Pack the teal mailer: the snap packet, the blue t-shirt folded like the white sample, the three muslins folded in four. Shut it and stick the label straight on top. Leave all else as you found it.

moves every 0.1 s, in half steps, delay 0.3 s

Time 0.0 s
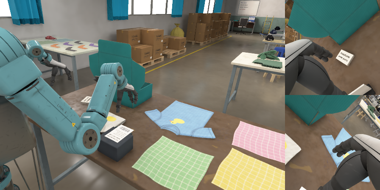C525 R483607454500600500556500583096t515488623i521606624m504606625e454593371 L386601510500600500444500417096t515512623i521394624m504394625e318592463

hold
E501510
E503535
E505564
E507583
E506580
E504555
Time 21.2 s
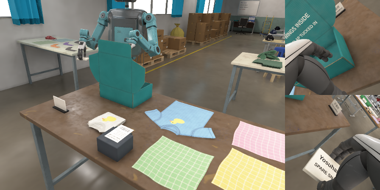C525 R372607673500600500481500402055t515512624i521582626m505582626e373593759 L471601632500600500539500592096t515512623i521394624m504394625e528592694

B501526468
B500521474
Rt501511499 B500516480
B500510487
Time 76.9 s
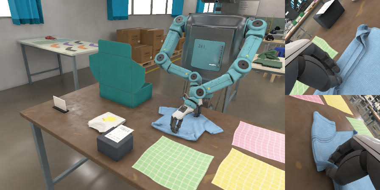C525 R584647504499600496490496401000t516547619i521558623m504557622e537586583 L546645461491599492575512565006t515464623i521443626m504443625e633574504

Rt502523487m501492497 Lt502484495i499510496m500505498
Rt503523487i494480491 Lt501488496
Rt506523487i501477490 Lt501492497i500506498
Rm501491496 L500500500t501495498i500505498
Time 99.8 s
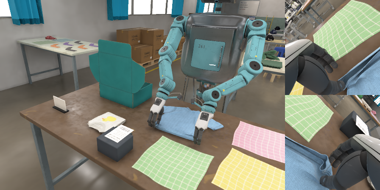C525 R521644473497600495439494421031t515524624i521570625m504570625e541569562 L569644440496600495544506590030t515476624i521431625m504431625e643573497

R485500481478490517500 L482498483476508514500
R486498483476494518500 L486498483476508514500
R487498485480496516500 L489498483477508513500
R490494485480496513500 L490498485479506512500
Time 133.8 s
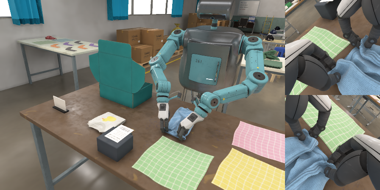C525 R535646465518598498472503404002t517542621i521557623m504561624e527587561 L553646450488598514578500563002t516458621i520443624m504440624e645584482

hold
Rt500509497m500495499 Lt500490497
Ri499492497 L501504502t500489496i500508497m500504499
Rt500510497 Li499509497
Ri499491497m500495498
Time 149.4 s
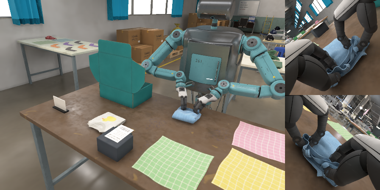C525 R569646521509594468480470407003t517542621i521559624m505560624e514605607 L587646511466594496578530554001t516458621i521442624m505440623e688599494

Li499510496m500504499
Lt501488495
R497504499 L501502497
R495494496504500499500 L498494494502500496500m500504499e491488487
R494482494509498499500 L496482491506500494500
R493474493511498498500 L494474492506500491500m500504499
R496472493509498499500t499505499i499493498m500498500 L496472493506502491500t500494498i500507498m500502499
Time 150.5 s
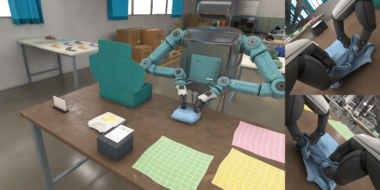C525 R568641520510596474481476405002t517541622i522559624m504559624e512602604 L586641509472596499580524555001t516458622i521442624m505442624e685596490

R501500502t499503499
Rm500498500 Lt500496499
hold
hold
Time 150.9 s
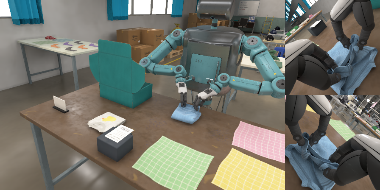C525 R568637519510597478481480404004t517540623i521558625m504559624e510600600 L586637508475597501582520554001t516459623i521443624m504442624e684593488

Rt500504499 L501502502
Li500504499
Lm501502500
Ri500495498m500498499
hold
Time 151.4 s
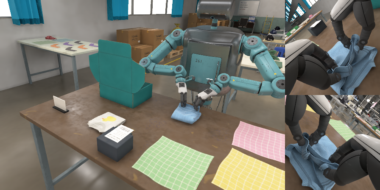C525 R568637519510597477481480404003t516540623i521557625m504559625e510600600 L586638509475597501581520554001t516459623i521443625m504442624e684593488

Li499505499
hold
Lt500495498
Li500505498m500502499
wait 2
R499504503503496501500 L501506502499502498500
R500512507505492504500 L504512502498506494500
R500518510506492506500 L507518503497508492500
R501518512506492506500 L508518502497510492500
R500514510503494505500t499502499i500497499m500499499 L506514501497506495500t500497499i499503499m499500500
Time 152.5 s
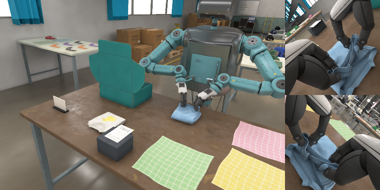C525 R568638519510597478482480404003t516540623i521557625m504558625e510600600 L586638509476597501582520554001t516459623i521444625m505443625e684594488

R499506506502496503500t499496501i500502500m500503500 L503506501498502497500t500504501i500497500m500496501
R498502501t499490502i500507501m500507501 Lt499511501i500492500m500492500
R499500498500500500500t499489502i500508501m500507501 L502500499t499513501i500491500m500492500
Rt499491501i500507501 Li500492500m500494500
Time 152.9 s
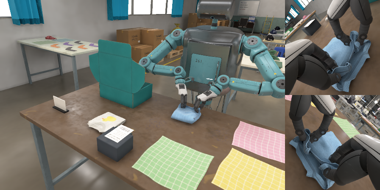C525 R568641521508598482488483402004t516540623i521558625m504558625e510599601 L588641509480598500586517549001t516459623i521444625m504443625e684593487

Ri500503500 Li500496501
Rm500501500
hold
hold
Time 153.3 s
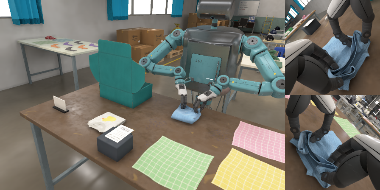C525 R568641522507598483488484402021t515529625i521565626m504565625e510599601 L588642509481598500586516549021t515471624i521435625m504435625e684593487

hold
R504500507502498499500 L503500505502502499500
R508502516505496497500 L509502513505504497500
R512502521507496496500 L515502519508506497500
R512502521506494494500 L516502520508506497500
R512502521506494494500 L516502520507506496500
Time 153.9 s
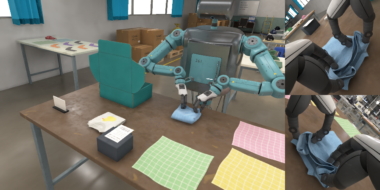C525 R568641522508598484489485402024t515527625i521566626m504566625e510599601 L588642510482598501586515548024t515473624i521433626m504434625e684593487

R513502523508494494500 L515502519507506496500
R513502523508494494500 L515502519509506496500
R512500521506494494500 L515500519509506496500t500501500m500499500e506488494
R506490513506498498500t500495500i500505500m500505500 L516488509504504495500t500504500i500496499m500496500
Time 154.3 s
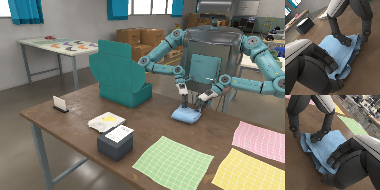C525 R571642527513598488493489401024t515527625i521566626m504566625e509598603 L592642514485599507589511545024t515473624i521433626m504434625e686592487

R498470497505504504500t500492500i500508500m500508500e496490473 L512470492497500495500
R493456483503508508500e499486460 L510458479492496496500
R491454480502510511500 L510454476491494494500i500499500
R491464470503510508500 L518458466493494493500
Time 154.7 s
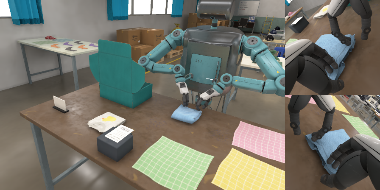C525 R573641531515599494495494400029t515525625i521569626m504569625e508598604 L595641517488599512590506542028t515475624i521432625m504431625e687590486

R489480455503514505500 L530468448497494495500
R487492441503518505500 L539476437498492497500
R488496440503518505500 L541476436498492497500
R488496440503516505500 L541476436497492495500
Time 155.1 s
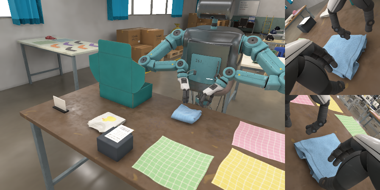C525 R571632525509599495488496401040t515520625i521574626m504574625e508595595 L599632511492600506589505545032t515477624i521430625m504430625e688585484

R488496440502516503500e521492449 L540476434497492495500
R488496440502518503500 L540478434498492497500
R487496439502518503500 L540478434498492497500
R488496440502518503500 L541476436498492494500
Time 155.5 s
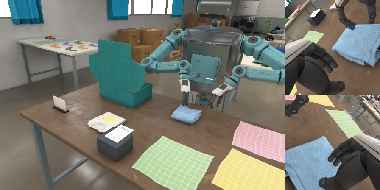C525 R568631513505600497475498403040t515520625i521574626m504574625e513596584 L607627497494600503586503551032t515477624i521430625m504430625e700574484

R488496440502516503500 L541476436498492494500
R487496441503516505500 L538476435498492497500
R487496441503518505500 L538478435498492497500
R491496455502514503500 L531484453498494497500
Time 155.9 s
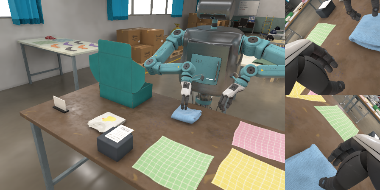C525 R565631500503600498463500407040t515520625i521574626m504574625e519594574 L616622483498600502583501555032t515477624i521430625m504430625e709565487

L514492478
hold
hold
R500502500
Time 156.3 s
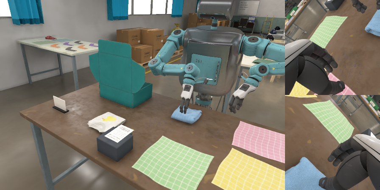C525 R563630489500600501453501412040t515520625i521574626m504574625e525592566 L624618471500600500580500559032t515477624i521430625m504430625e715559491

hold
R500504500t500502500i500499500m500499500
R497516499507506496500i500498500m500498500
R493528497513512491500e508500494
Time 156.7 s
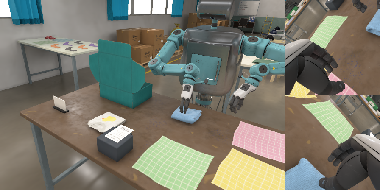C525 R563630489500600501453501412040t515520625i521574626m504574625e526592565 L623618471500600500580500559032t515477624i521430625m504430625e716559491

R491534497515514490500
R492536498513512491500
R498544501508508494500
R502546503
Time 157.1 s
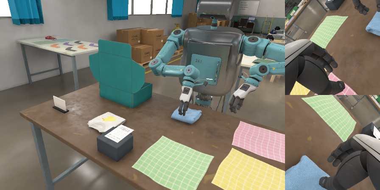C525 R562634489504600507449508415036t515521625i521572626m504573625e527592565 L623618471500600500580500559032t515477624i521430625m504430625e716559491

R502536503
R501522502
R500516500
R500512500
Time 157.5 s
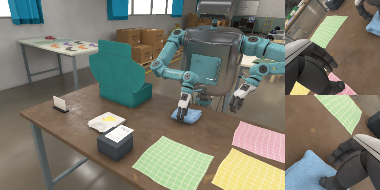C525 R562643490508599512445514418036t515521625i521572626m504572625e529595565 L623618471500600500580500559032t515477624i521430625m504430625e716559491

R500508500
hold
hold
hold
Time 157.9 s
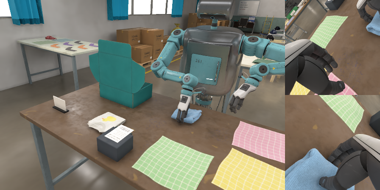C525 R562646490508599511445514418036t515521625i521572626m504572625e530596566 L623618471500600500580500559032t515477624i521430625m504430625e716559491

hold
Rt501500500
Ri500501500
hold
Rt500502500i500498500m500498500
R501504502t500504499
R502504503t501511498i500493499m500497499
R503504505t502518496i500489497m500495498
R502502506t502521495i500487497m500493498
R502502506t502517495m500494498
Ri499493498m500495499
R502502503t501509497i499493498m500495499
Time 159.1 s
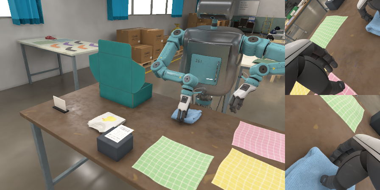C525 R562646490508599511445514418024t515528623i521565624m504569625e530596566 L623618471500600500580500559032t515477624i521430625m504430625e716559491

R503502505t501508498m500496500
R503502505t501509498i500492498m500496500
R503502505i500491498
R504502507t501510497i500490497m500496499
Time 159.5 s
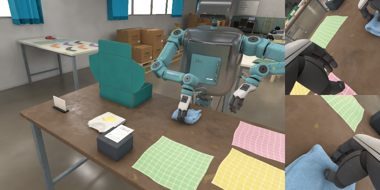C525 R563646491508599511445514418007t516539620i521560623m504563623e530597566 L623618471500600500580500559032t515477624i521430625m504430625e716559491

Ri500489497m500495499
R502504506t501511496
R502504506i499489496
Rt501512496i499488496m500496499
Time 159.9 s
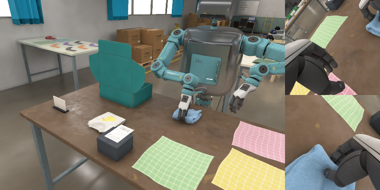C525 R564646492508599511445514418005t516540621i521560624m504560624e530597567 L623618471500600500580500559032t515477624i521430625m504430625e716559491

hold
hold
Rt501513495i500487496m500495498
hold
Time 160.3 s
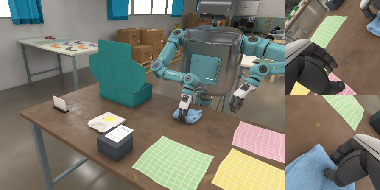C525 R564646493508599511445514418004t516540622i521560625m504559624e530597567 L623618471500600500580500559032t515477624i521430625m504430625e716559491

hold
R503486505502496499500t501514495
R507468510503494498500m501495498
R505458511503492498500i498487495e484480494
R504456509503492498500
R506456508502492496500
R508456509501492497500
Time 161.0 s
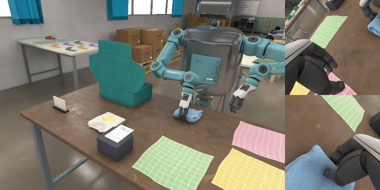C525 R565643494509599512447515417003t516540622i522559625m504558624e529597567 L623618471500600500580500559032t515477624i521430625m504430625e716559491

R509460513500490500500
R510464515500490500500t501515494
R511466517499490498500
R511464517497488499500
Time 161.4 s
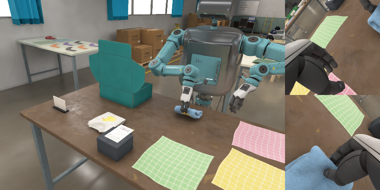C525 R566633496510599514452517414003t516540622i520559625m504557624e526593566 L623618471500600500580500559032t515477624i521430625m504430625e716559491

R511464517497488499500
R512464518497488499500
R512466518497488499500
R511464517497486499500
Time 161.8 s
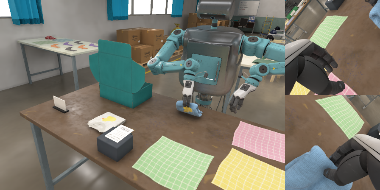C525 R568626499509599513459516410003t516540622i520559625m504557624e524591566 L623618471500600500580500559032t515477624i521430625m504430625e716559491

R509458513494480502500e483478500
R506452508491474504500
R506450508489470505500
R506450508489468505500
